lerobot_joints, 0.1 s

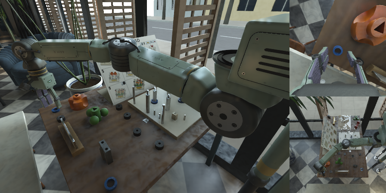R joints -2 99 -97 46 -79 91 -73, 849 291 44, 0 0 -100, -86 -50 0, 56. Torso joints 611. Base. Camera 162 317 422, 64 -55 -54, -66 -75 -1
{"j1.pos": -2.3, "j2.pos": 98.5, "j3.pos": -97.3, "j4.pos": 45.7, "j5.pos": -78.8, "j6.pos": 91.0, "j7.pos": -72.7, "grip.pos": 46, "t1.pos": 611.3, "forward.pos": 0.0, "left.pos": 0.0, "turn_left.pos": 0.0}

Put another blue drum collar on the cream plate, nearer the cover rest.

{"j1.pos": -2.0, "j2.pos": 98.4, "j3.pos": -97.4, "j4.pos": 46.2, "j5.pos": -78.9, "j6.pos": 90.6, "j7.pos": -72.5, "grip.pos": 46, "t1.pos": 611.3, "forward.pos": 0.0, "left.pos": 0.0, "turn_left.pos": 0.0}
